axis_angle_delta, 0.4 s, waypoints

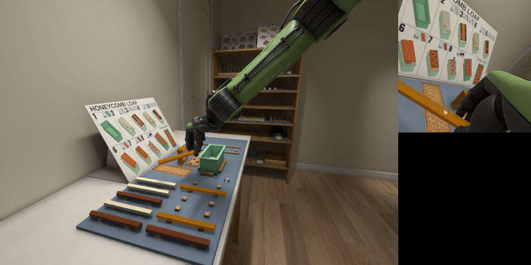R 204 -695 112, 1 -23 -97, 13 -96 23, 9, tips 15 34 125, 24 59 126, 6 58 125, -10 42 56. Base. Camera 422 -135 330, -38 -89 -25, -92 39 -1

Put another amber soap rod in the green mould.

position: -4.7 -7.7 2.6; rotation: 0.07 0.34 0.94 24.2; gripper: 0.0; thumb: 0.1 1.4 -0.4; index: -0.1 -0.6 -0.2; middle: 0.0 -0.6 -0.3; ring: 0.0 0.0 0.1
base: 0.0 0.0 0.0
